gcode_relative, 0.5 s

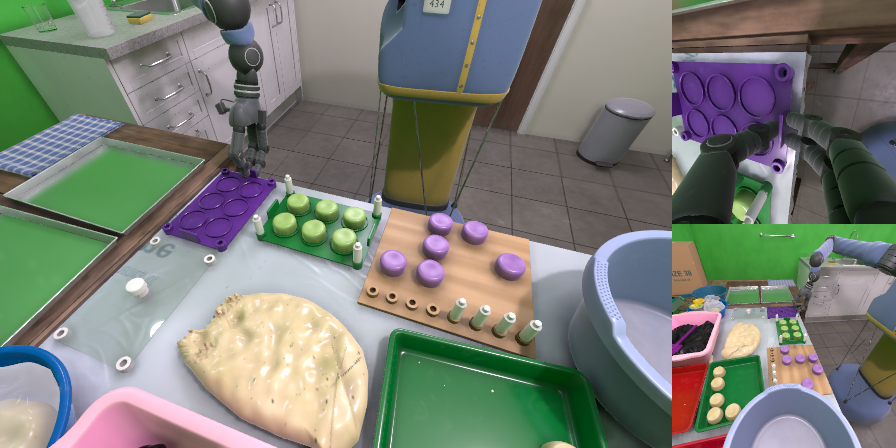R 532 -460 35, 34 -3 -94, -94 8 -34, 6, tips 0 -17 177, 15 12 178, -15 12 179. Camera 1119 -44 520, -66 -20 -72, -27 96 -2

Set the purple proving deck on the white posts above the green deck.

G91 G1 X0.0 Y0.3 Z1.0 A0.1 B0.1 C-0.3 S0.0
M100 (thumb) 0.0 30.5 -14.9
M100 (index) 0.0 -16.3 -9.7
M100 (middle) 0.0 -19.5 -10.2
